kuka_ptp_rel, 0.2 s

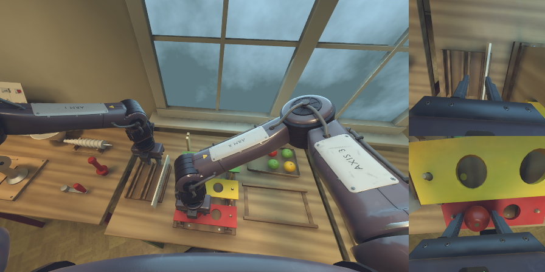R joints 85 2 -116 105 -66 -12 18, 300 36 86, 0 0 -100, -10 -99 0, 64. L joints 98 39 -124 95 -61 3 -43, 488 219 120, 0 0 -100, -13 -99 0, 36. Torso joints 861. Base. Head 0 50. Camera 134 2 727, 64 0 -77, 0 -100 0

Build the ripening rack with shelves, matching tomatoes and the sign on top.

R: PTP_REL {A1 0.81, A2 0.30, A3 0.91, A4 1.00, A5 -0.88, A6 0.61, A7 0.69}
